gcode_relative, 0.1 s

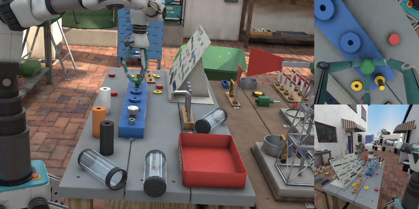R 517 -189 76, -1 0 -100, 0 100 0, 28, tips 0 -18 199, 17 11 199, -19 12 200. Base. Camera -61 -1663 574, 39 85 -36, 92 -40 6

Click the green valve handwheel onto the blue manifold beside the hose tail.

G91 G1 X0.0 Y0.1 Z-5.1 A0.0 B0.0 C0.0 S13.3
